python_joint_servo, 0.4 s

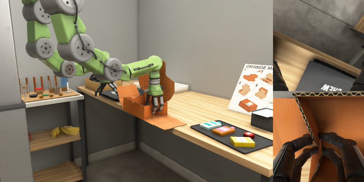R joints -13 14 32 50 142 115 67, 566 -82 853, 4 0 -100, 3 100 1, 0, tips 18 -7 146, 18 6 141, -18 6 144, -18 -6 145. L joints 19 -4 41 67 54 -129 -38, 489 308 869, 5 -12 -99, -39 91 -13, 126, tips 19 101 127, 18 -100 131, -18 -100 131, -18 100 130. Torso joints 775. Base. Camera -162 -1004 1211, 54 82 -21, 83 -55 -1
right.servo_j([-0.233, 0.239, 0.561, 0.876, 2.471, 2.009, 1.165])
right.gripper.move(0.000)
right.move_thumb(0.018, -0.007, 0.146)
right.move_index(0.018, 0.006, 0.141)
right.move_middle(-0.018, 0.006, 0.144)
right.move_ring(-0.018, -0.006, 0.145)
left.servo_j([0.337, -0.070, 0.709, 1.170, 0.945, -2.258, -0.659])
left.gripper.move(0.126)
left.move_thumb(0.019, 0.101, 0.127)
left.move_index(0.018, -0.100, 0.131)
left.move_middle(-0.018, -0.100, 0.131)
left.move_ring(-0.018, 0.100, 0.130)
torso.move(0.775)
base.move(0.000, 0.000, 0.000)

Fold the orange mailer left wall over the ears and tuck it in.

right.servo_j([-0.231, 0.273, 0.509, 0.832, 2.505, 1.966, 1.179])
right.move_thumb(0.018, 0.020, 0.129)
right.move_index(0.018, -0.019, 0.127)
right.move_middle(-0.018, -0.030, 0.120)
right.move_ring(-0.018, 0.031, 0.120)
left.servo_j([0.266, 0.032, 0.734, 1.074, 1.017, -2.343, -0.683])
left.move_thumb(0.018, 0.101, 0.128)
left.move_index(0.018, -0.105, 0.125)
left.move_middle(-0.018, -0.103, 0.128)
left.move_ring(-0.018, 0.103, 0.127)
torso.move(0.774)
base.move(0.000, 0.000, -0.001)
